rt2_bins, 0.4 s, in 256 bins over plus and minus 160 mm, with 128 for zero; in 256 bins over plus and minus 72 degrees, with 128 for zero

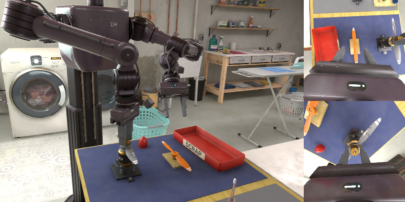R 475 -155 987, 0 0 -100, 39 -92 0, 35. L 510 54 1036, 48 -27 -84, -49 -87 0, 58. Camera 1066 -602 1366, -69 66 -31, 68 73 3

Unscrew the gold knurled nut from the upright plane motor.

0 128 128 127 129 128 70 175 128 128 128 128 128 128 120
